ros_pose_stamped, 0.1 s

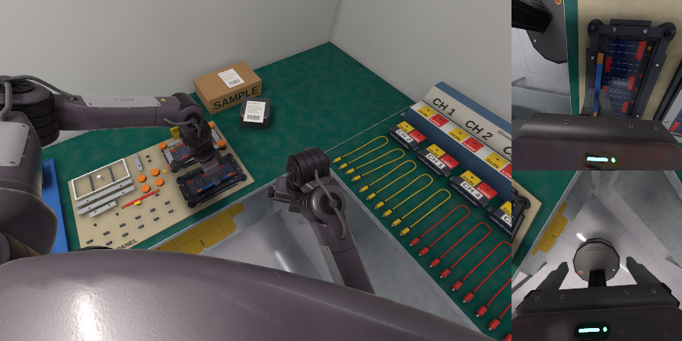R 374 -33 142, 0 0 -100, 0 -100 0, 110. L 458 229 53, -10 -17 -98, 72 67 -19, 8. Camera 122 17 722, 51 11 -85, 21 -98 0
right_pose: {position: {x: 0.3738, y: -0.0329, z: 0.1420}, orientation: {x: 1.000, y: 0.000, z: -0.001, w: 0.001}}
right_gripper: {position: 0.1100}
left_pose: {position: {x: 0.4580, y: 0.2286, z: 0.0527}, orientation: {x: -0.395, y: -0.913, z: 0.098, w: 0.013}}
left_gripper: {position: 0.0085}

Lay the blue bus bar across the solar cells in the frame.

left_pose: {position: {x: 0.4582, y: 0.2285, z: 0.0504}, orientation: {x: -0.395, y: -0.913, z: 0.098, w: 0.013}}
left_gripper: {position: 0.0057}
